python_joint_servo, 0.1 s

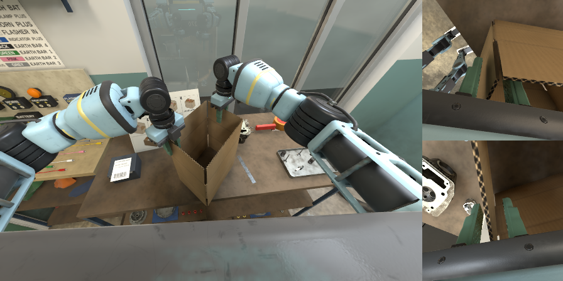R joints 93 5 -73 47 75 -96 -10, 597 -73 261, -1 3 -100, -77 64 3, 30. L joints 88 31 -76 105 83 -99 123, 430 116 262, 0 -3 -100, 78 -63 2, 30. Torso joints 508. Base. Head -3 47. Camera 104 -4 652, 68 -3 -74, -5 -100 0
right.servo_j([1.619, 0.091, -1.266, 0.824, 1.309, -1.683, -0.177])
right.gripper.move(0.030)
left.servo_j([1.543, 0.546, -1.323, 1.832, 1.452, -1.726, 2.150])
left.gripper.move(0.030)
torso.move(0.508)
base.move(0.000, 0.000, 0.000)
head.move(-0.046, 0.829)

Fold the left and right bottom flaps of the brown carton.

right.servo_j([1.616, 0.092, -1.263, 0.834, 1.306, -1.684, -0.135])
left.servo_j([1.543, 0.531, -1.324, 1.856, 1.455, -1.730, 2.154])
head.move(-0.046, 0.827)
